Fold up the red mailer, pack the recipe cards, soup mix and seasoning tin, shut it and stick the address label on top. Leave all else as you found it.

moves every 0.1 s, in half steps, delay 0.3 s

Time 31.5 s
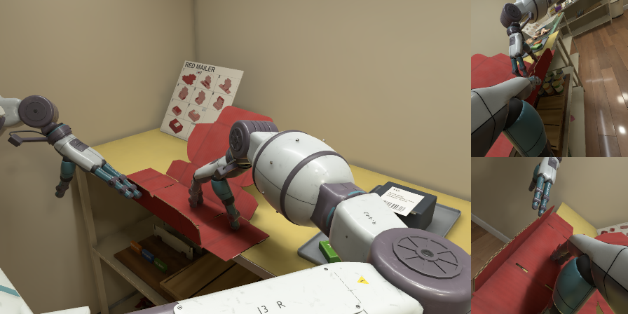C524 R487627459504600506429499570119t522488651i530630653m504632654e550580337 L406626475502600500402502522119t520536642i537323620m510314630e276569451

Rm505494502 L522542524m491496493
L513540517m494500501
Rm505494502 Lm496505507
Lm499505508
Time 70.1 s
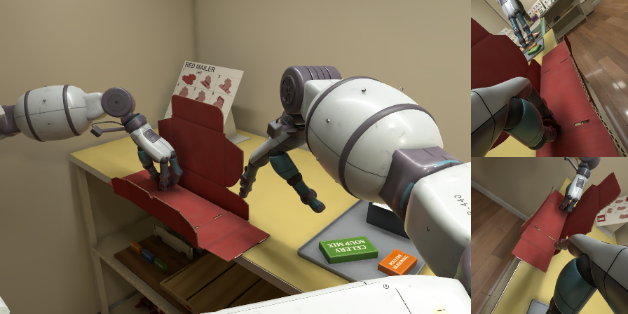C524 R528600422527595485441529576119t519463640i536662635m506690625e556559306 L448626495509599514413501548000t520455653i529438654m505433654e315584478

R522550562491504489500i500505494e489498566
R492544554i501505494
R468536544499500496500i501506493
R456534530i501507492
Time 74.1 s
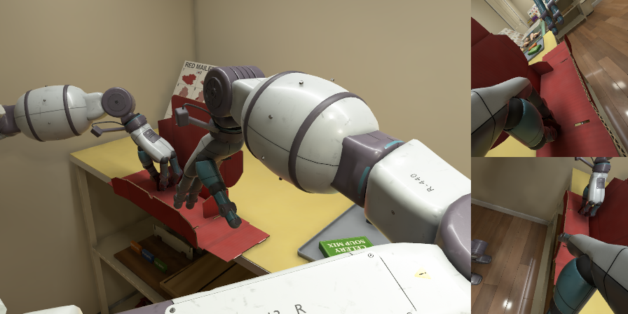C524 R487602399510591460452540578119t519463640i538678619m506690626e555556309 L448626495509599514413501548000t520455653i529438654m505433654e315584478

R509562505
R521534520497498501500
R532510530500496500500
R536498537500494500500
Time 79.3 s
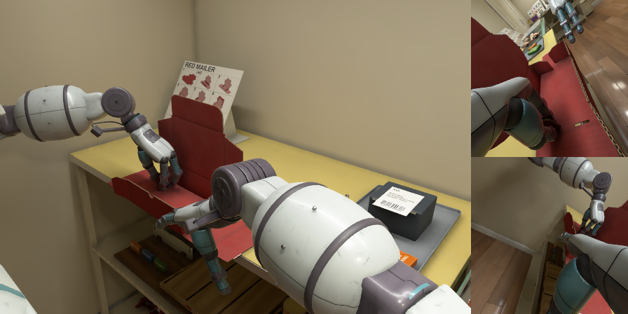C524 R480629405493600503443494582119t519463640i538677619m506689626e557584286 L448626495509599514413501548000t520455653i530438654m505433654e315584478

R512588483499510516500e486542453
R509588499499504508500e491538482
R509588505499502504500e494534500
R515572513
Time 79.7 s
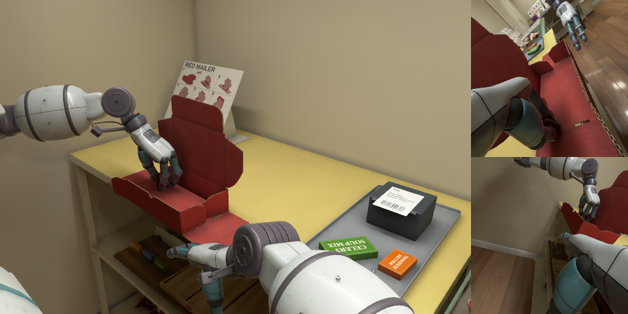C524 R482647398476597503454486588119t519463640i538677619m506690626e554593271 L448626495509599514413501548000t520455653i530438654m505433654e315584478

R522546524
R530522531
R534508537
R533490528
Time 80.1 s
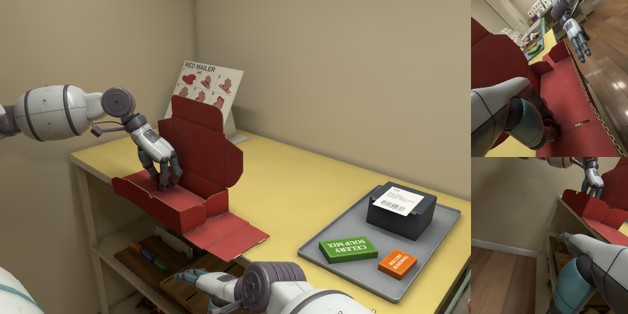C524 R485662400474597502455486588119t519463640i538677619m506690626e553599273 L448626495509599514413501548000t520455653i530438654m505433654e315584478

R523470512
R518456497499498497500e504474493
R513452492e504468493
R513452494498498499500
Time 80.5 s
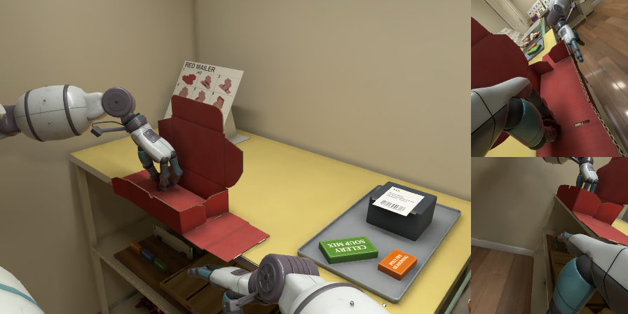C524 R491660405475597502455486588119t519463640i538677619m506690626e554599275 L448626495509599514413501548000t520455653i530438654m505433654e315584478

R514452496498498499500
R513452498498498499500
R510452501496498499500m499501498
R507450504496496499500m499502496
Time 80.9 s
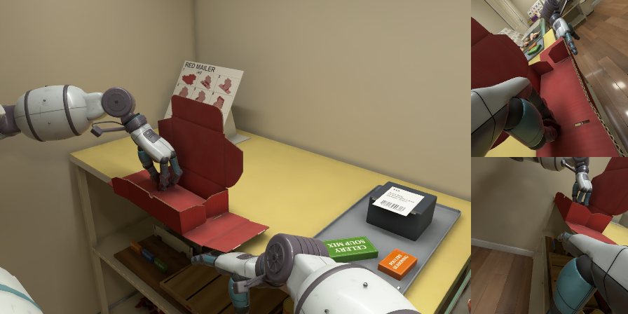C524 R494649403476597501453487588119t519463640i538677619m506690626e555594273 L448626495509599514413501548000t520455653i530438654m505433654e315584478

R506450508
R506450513497494495500m500502497e507472523
R511452518497490489500m501501500
R511454523496486486500m502498503
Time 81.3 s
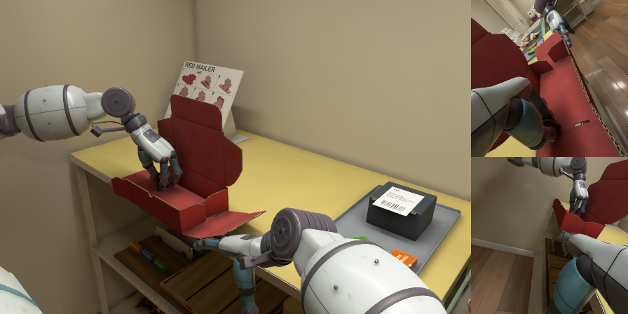C524 R496638403477597499452489587119t519463640i538677619m505690624e555590275 L448626495509599514413501548000t520455653i530438654m505433654e315584478

R510456527497486484500m502496506
R510462533499486483500m502496505
R506468540503484484500i499502498m501498502
R502476545506484487500i498503497m499501498
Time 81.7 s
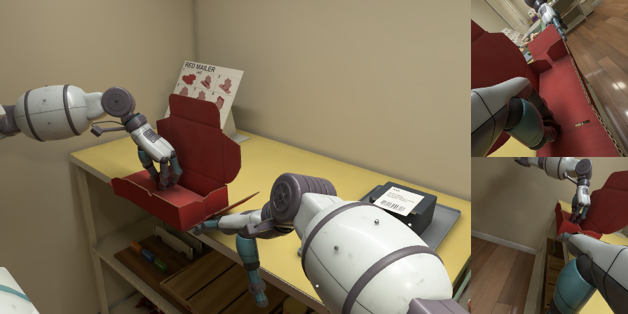C524 R498628407487599495443497582119t519463640i538676620m507689627e557584283 L448626495509599514413501548000t520455653i530439654m505433654e315584478

R499484546510486489500i498504496m498505494e501486547
R498492537507490492500i499503496m496510488
Ri501500500m495512485
R500500506503500499500i501500500m494512485
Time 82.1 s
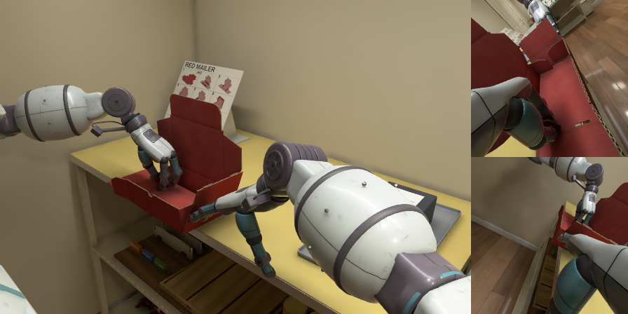C524 R500623416498600498434500575119t519463640i537679618m508685631e558580294 L448626495509599514413501548000t520455653i530439654m505433654e315584478

Ri502503496m494511485
Ri501503496m496507490
Rt503525512i497484516m499480518
R500500506503502505500t503528513i492440538m501431534
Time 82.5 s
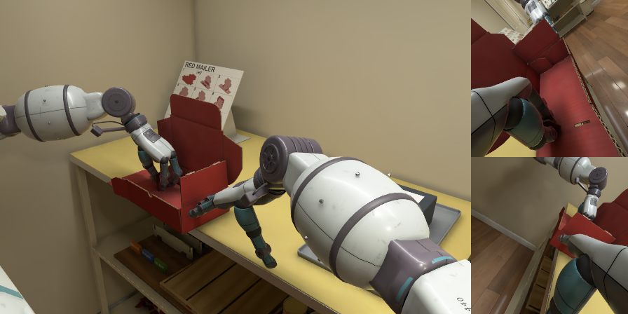C524 R500622418500600500432500573119t519463640i537679618m505693621e558580296 L448626495509599514413501548000t520456653i529439654m505434654e315584478

R505498504506502508500t502528510i493442533m502431530
R511496499510502509500t501517504m502449513
R511496499510500509500t500512501
R508496501510500509500t500509500i500495499m500492500
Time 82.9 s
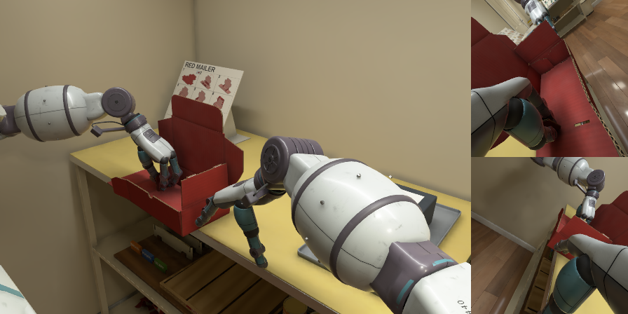C524 R500621418497600503432496573119t521488652i531630654m505636653e558581295 L448626495509599514413501548000t520455653i530439654m505433654e315584478

R508496501510500509500i500493500m500492500
R508498501510500508500t500504499i500490500m500491500
R508498501510500509500t500505499i500490500m500489500
R508496503510500509500t500508500i500489500m500489500
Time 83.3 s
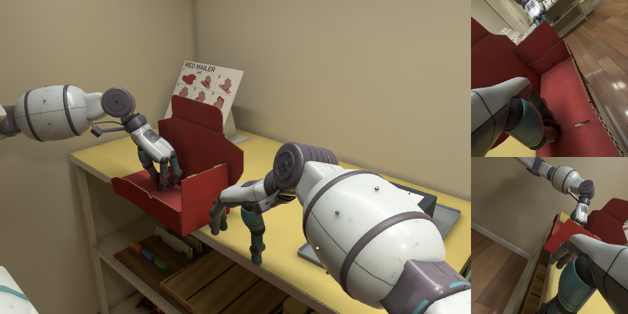C524 R501620418491599510433486573092t521502654i530614654m506616654e557585289 L448626495509599514413501549000t520455653i530439654m505433654e315584478

R508496501510500509500t500510500i500489500m500489500
R508496501510500509500t500511500i500489500m500489500
R508498501508500509500t500511500i500489500m500489500
R509496503510500509500t500510500i500495500m500495500e496508482
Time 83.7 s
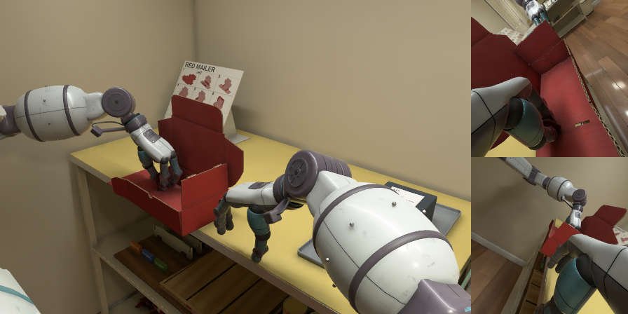C524 R503619418484597518434476571071t521510653i530601655m506602655e557588284 L448626495509599514413501549000t520456653i530439654m505433654e315584478

R508496503510500509500t500510500i500495500m500495500
R508498501510500509500t500502500m500498500
R506500500508500509500t501511498i500489498m500493498
R508498503506500506500t499500500i500499500m500498500
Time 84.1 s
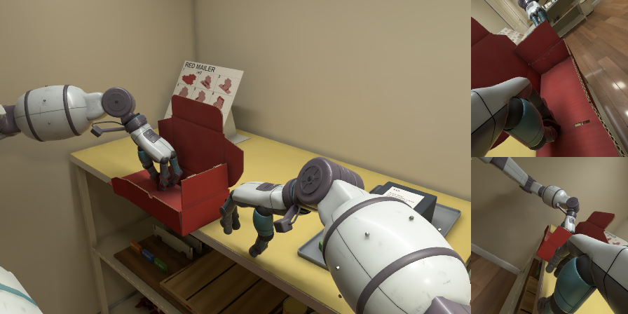C524 R504617418478594524436467569048t522523653i530591655m506592655e556590280 L448626495509599514413501549000t520456653i530439654m505433654e315583478

R508498507505500504500t500501500i500501500
R511500510503500503500i500505501m500502501
R513500513
R515502513
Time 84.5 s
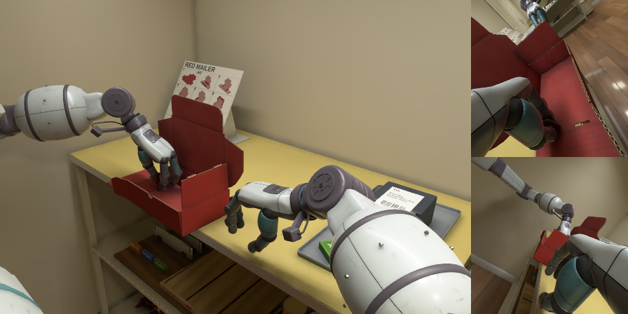C524 R505616419473592529438460567040t522527653i530587654m506588654e555593278 L448626495509599514413501548000t520456653i530439654m505433654e315583478

R514502515
R512502515
R513502513
R508502509
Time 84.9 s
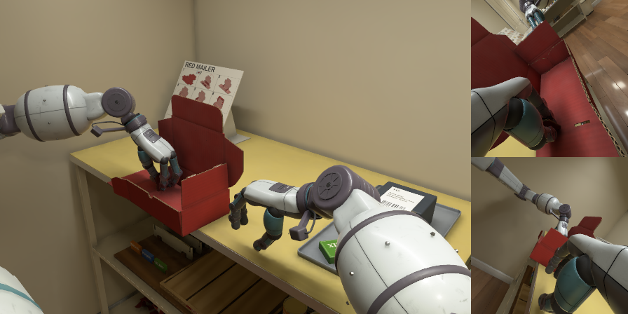C524 R508616421472591530438459567042t522526653i530589655m506589655e555594280 L448626495509599514413501548000t520456653i530439654m505433654e315583478

hold
hold
hold
R492492512502500501500
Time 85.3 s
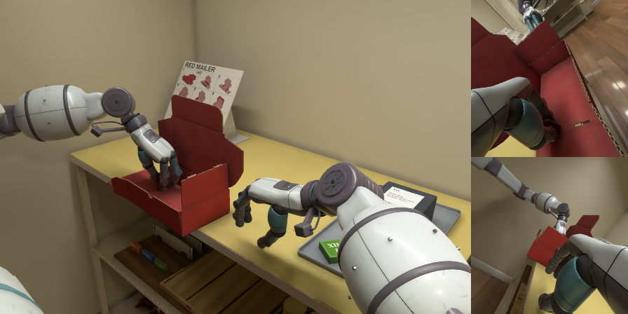C524 R509616423472591530438459567042t522526653i530589655m506589655e555595282 L448626495509599514413501548000t520456653i530439654m505433654e315583478

R480482523501500503500e504492520
R476478528501500503500e504492525
R476476528503500503500e504492527
R476478528
R474482527503500503500
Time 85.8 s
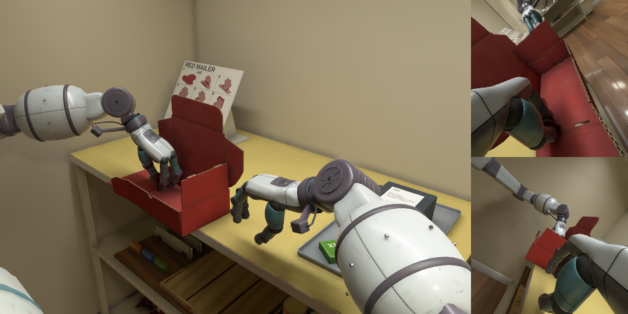C524 R507614425471591530438458567042t522526653i530589655m506589655e556594285 L448626495509599514413501548000t520456653i530439654m505433654e315584478

R473484531505500504500
R473488531505500504500
R473488531504500506500
R473490531504500506500 L499518504
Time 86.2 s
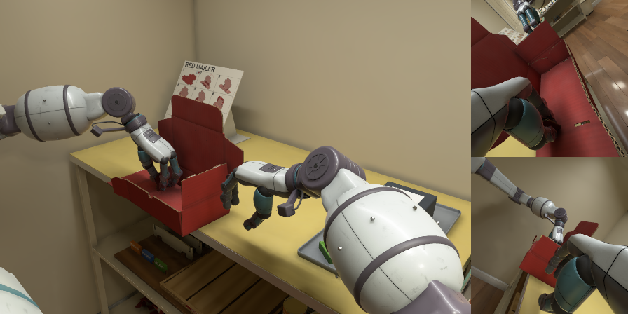C524 R500608432469589533439455565042t522526653i530589655m506589655e556593291 L448626495509599514413501548000t520456653i530439654m505433654e315584478

R473492531507502504500e499504523 L501508504496500505500
R473496531507502504500e498502525 L503498505496500507500
R473500531504500506500e498508525 L503496503
R469502530504500506500e496512530
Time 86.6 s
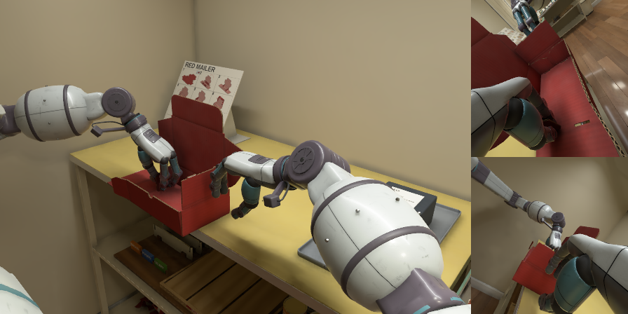C524 R495606438466587536441451564042t522526653i530589655m506589655e556594297 L448626495508599513413501549000t520455653i530438654m505433654e315584478

R469502530507500504500e497512528
R469504530
R471510530500500500500
R473514529495500496500
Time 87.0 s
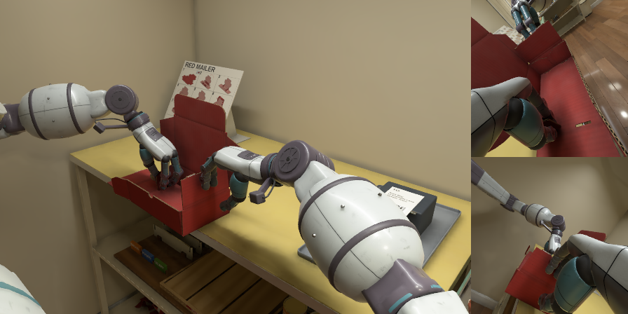C524 R488606444463584539443447562042t522526653i530589655m506589654e556596304 L448625496506599512413499548000t521455653i530438654m505433654e317584479

R474516527492500491500
R475516523489500488500i500504501
R481516519482500484500e499442546
R487516515476500477500i500505501
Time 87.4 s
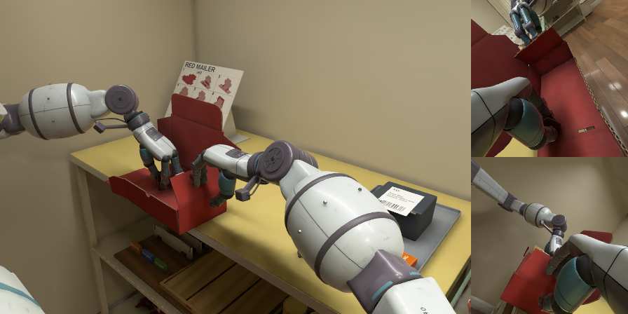C524 R482607450464585538442448563041t522526653i530586654m506589654e555595312 L448625496506599512412499548000t521456653i530437654m506436653e317584479

R490514511473502474500
R491516510473502474500
R493518508473500474500i500499499
R494518506473500474500
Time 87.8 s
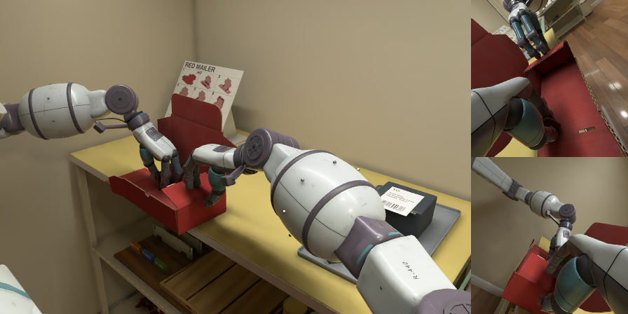C524 R479611454476594525436465569043t522526653i530590655m506589654e554582322 L448625496506599512412499548000t521456653i530437654m506436653e317583479

R497518503478500478500i500498500e484448547
R499516502482500484500e486460535
R502512501489500490500m500501501
Lt500488497i500508497
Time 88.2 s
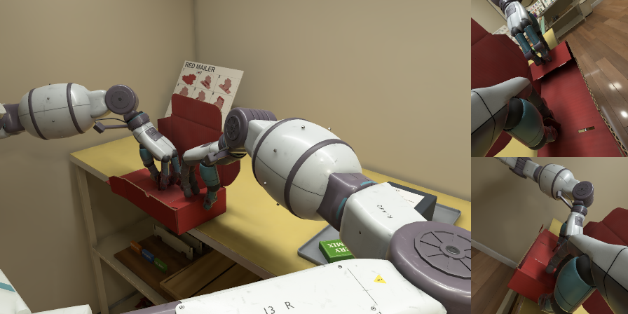C524 R478614454494600507432491573042t522526653i530590654m506589654e551570334 L448625496506599512412499548000t521456653i530437654m506436653e317584479

hold
hold
hold
R502510501t500503500i500496500
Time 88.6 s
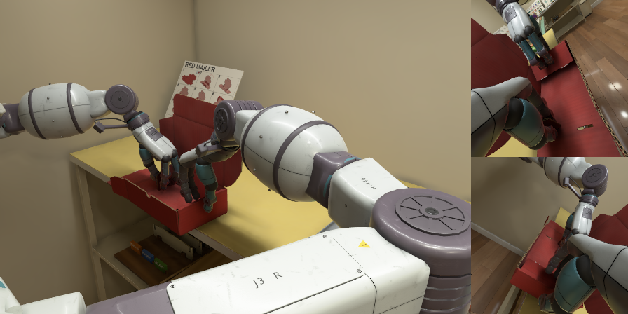C524 R479616454500600500432500574043t522526653i530589655m506590655e550567337 L448625495506599512413499548000t521455653i530437654m506435654e317583479

R504520501t500504500i500494500
R506524500i500494500
R507524498t500503501i500501500
R507518498t500503501
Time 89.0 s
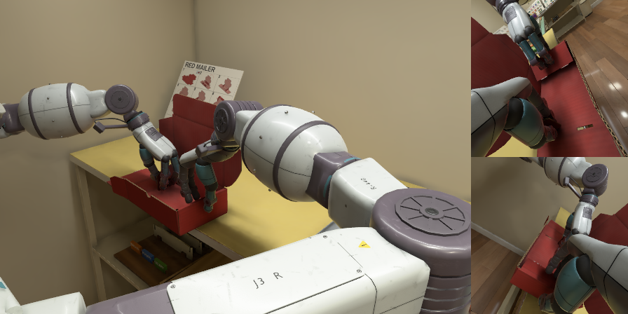C524 R479617454500600500432500573040t522528653i530587655m506590655e550568337 L448625496506599512412499548000t521455653i530437654m506434654e317583479

R508510496t500504500
R508506494t499506500
R508506496t499505500
R505506497t500504500
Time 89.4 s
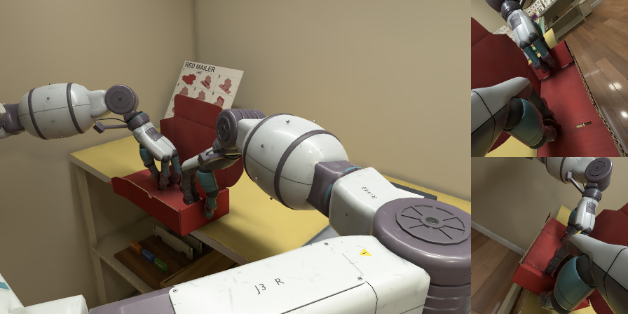C524 R480621454500600500432500574037t522532654i530588655m506590655e550570336 L448625495506599512413499549000t521455653i530438654m506433654e317583479

Rt500505500
Rt500505500
hold
Rt500505498i500495499m500497499
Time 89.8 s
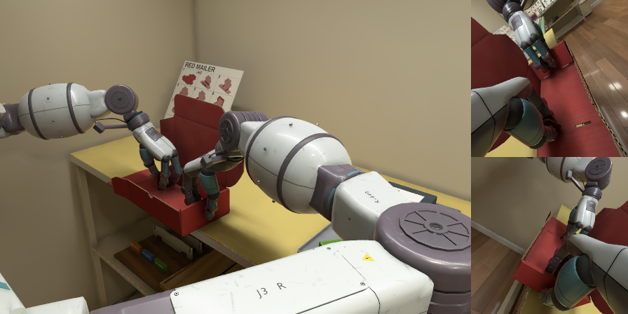C524 R481622453500600500432500574031t521537654i530588655m506590655e551571335 L448625495506599512413499549000t520455653i530438654m505433654e317583479

Rt502516494i499487497m500493498
Rt503527489i499479494m500489496
Rt503529488i499479494m500490497
R497506501
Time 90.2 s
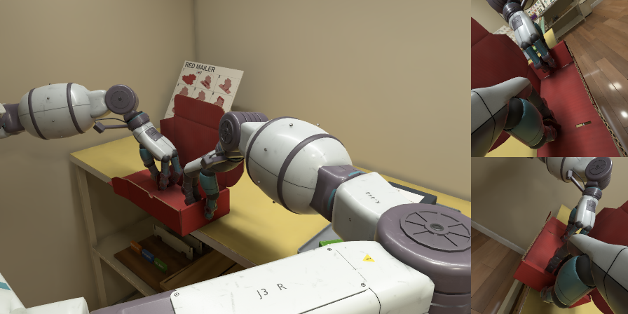C524 R481622453500600500432500574027t521540653i530587655m506589655e551571335 L448625495506599512413499549000t520455653i530438654m505433654e317583479

R497514501t503525490i500483495
R499520502
R499524502e499506504
R500526500e499504504
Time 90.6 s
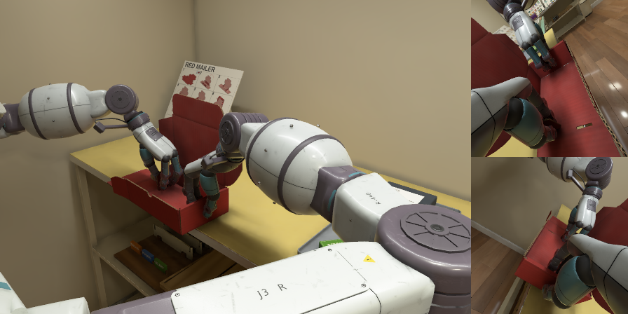C524 R481622453500600500432500574016t522545651i529582653m506583653e551571334 L448625496506599512412499548000t521455653i530438654m506434654e317583479

Re499506504
hold
hold
hold
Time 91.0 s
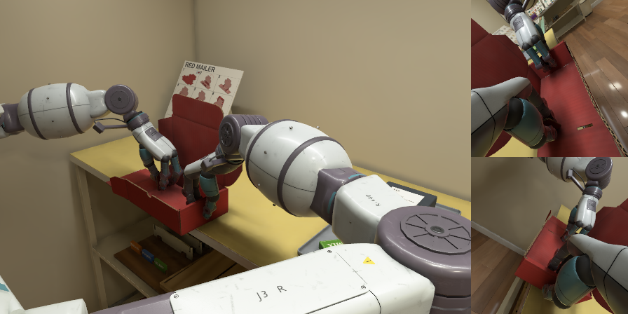C524 R481623453500600501432499574016t521546651i529582653m506583653e551571334 L448625495506599512412499548000t521455653i530437654m506435654e317583479

R499524502
R500522500
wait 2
R502514501
R504506501498498499500
R504500501
R504494501498498499500
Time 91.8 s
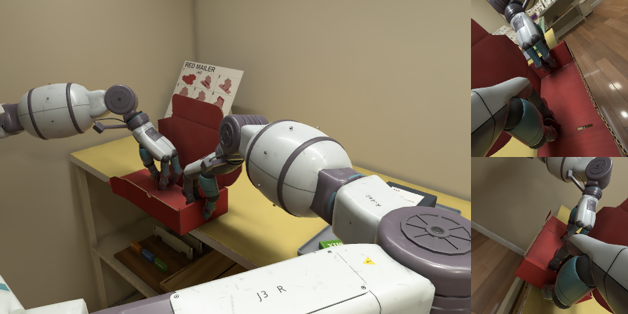C524 R481622453500600501432499574016t522546651i530582653m506583653e551571334 L448625495506599512412499548000t521455653i530437654m506435654e317583479

R502494501t503526490i500482495m501493498
hold
hold
hold
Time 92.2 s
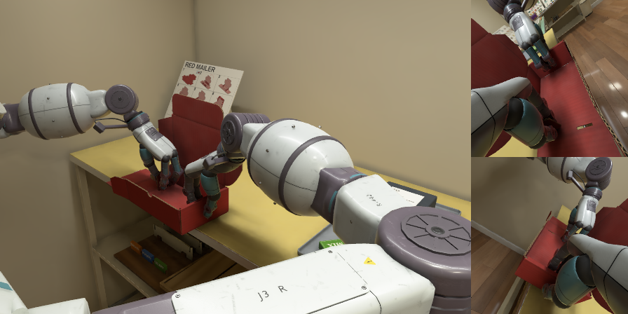C524 R481622453500600500431499573014t522547651i530581654m506582653e551571334 L448625496506599512412499548000t521455653i530437654m506435654e317583479

Rt503525489i499483494m500493498
hold
hold
hold
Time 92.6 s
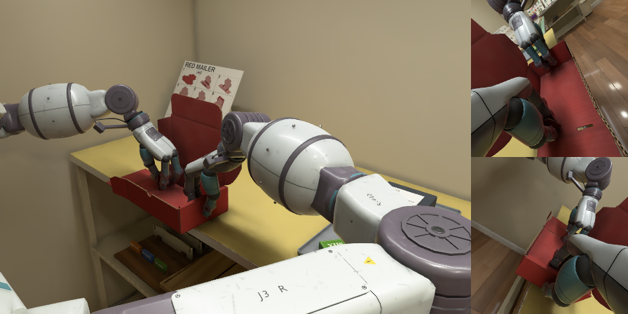C524 R482622453500600500431500573008t522550651i530578653m506579652e551571334 L448625496506599512412499548000t521455654i530437654m506435653e317583479

R499508502
R499516502t502521491i500485495m500496499
R499520502e499504502
R499522502
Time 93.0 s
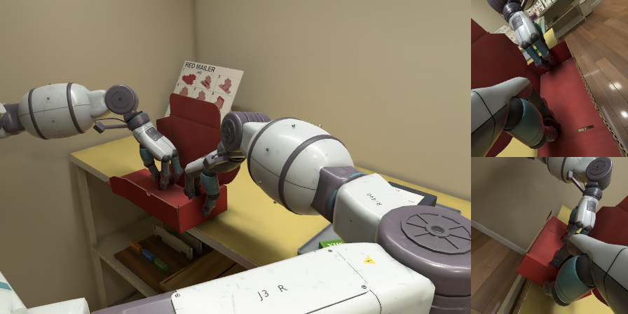C524 R482622453500600500431500573004t522553650i529576652m506578652e551571334 L448625496506599512412499548000t521456654i530437654m506435653e317583479

hold
Rt503522491
hold
hold
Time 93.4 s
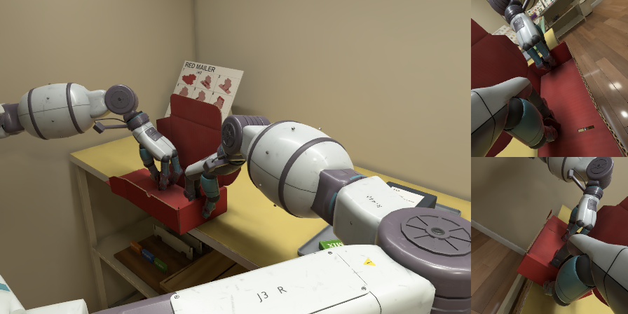C524 R481623453500600501431499573003t522553650i529576652m506578652e551572334 L448625495506599512412499548000t521456654i530437655m506436653e317583479

R496508507498498499500t501511496i500492498m500498500
R494494511t500500499i500499500m500499500
R497478509506500506500t500500499i500501500m500501500
R501462503514500515500t500500499
R506452496521500520500i500502500m500502500e515524454
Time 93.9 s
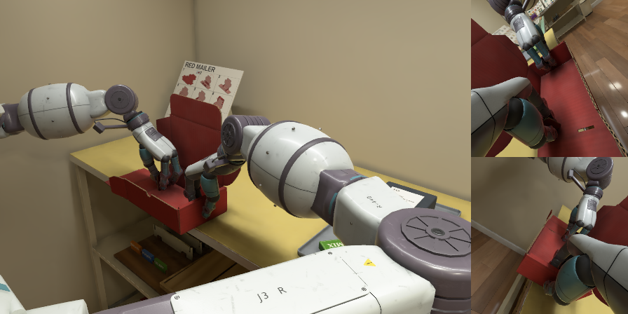C524 R481623453500600500431500572005t522551651i529576653m506578652e551572335 L448625496506599512412499548000t521456654i530437655m506436653e317583479

R508450494524500523500t500501499m500502500e515530448
R511456491524500523500t500500499i500503500m500502500e514538446
R515466488522500522500i500502500m500501500e511544447
R521490482517500518500m500499500e509546448
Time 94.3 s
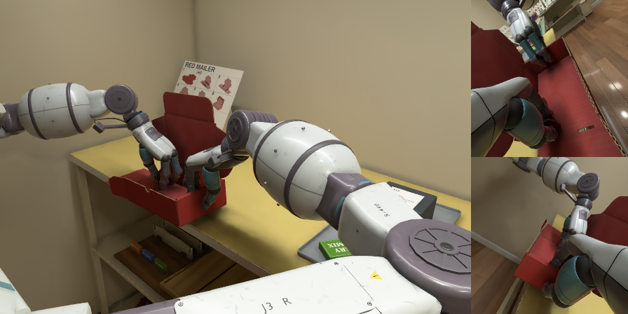C524 R481614454489599512432484571009t522549651i529578653m506579652e553576327 L448625496506599512412499548000t521456654i530437655m506436653e317583479

R521512480511500512500t500495501i500501500m500500501
R513526485t499489502i500502501
R506530496501500503500t499488503i500503502m500501502
R500532500t500491502i500502501m500501501
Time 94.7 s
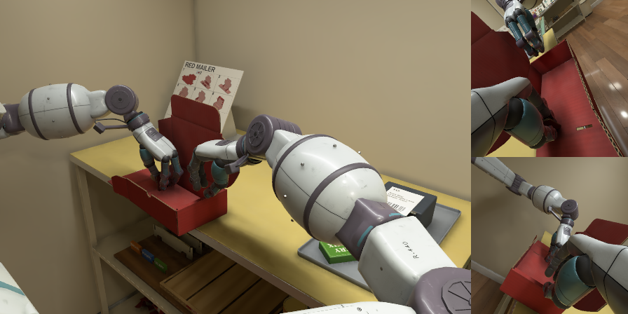C524 R484609451476593526435464567011t522549650i529580653m506580652e555585316 L448626496506599512413499548000t520455654i530437654m506434654e317583479

R500530500
R500524500i501498500
hold
hold
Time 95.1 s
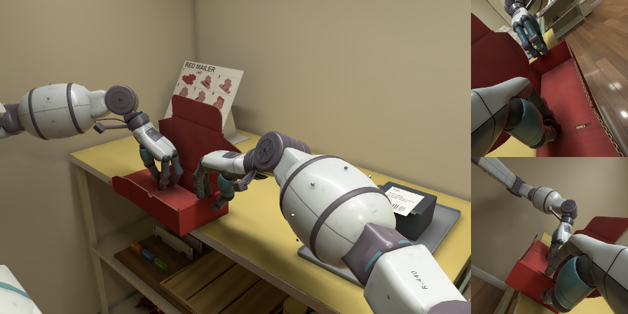C524 R485615450474593527436462567026t521537653i529584654m506583654e555590315 L448625496506599512413499549000t520455653i530438654m505433654e317583479

Lt502489496m501504498
hold
Rm500498500
R501498498
Ri499499500
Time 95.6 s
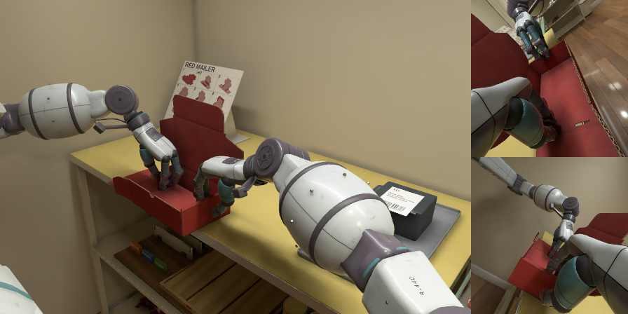C524 R485617450474593527436462567026t522536653i530582655m506582654e555590315 L448626496506599512413499549000t520455653i530438654m506433654e317583479

Rm499498500
hold
Rm500499499
hold
R498494499 L500504500
R497484501 L500512500
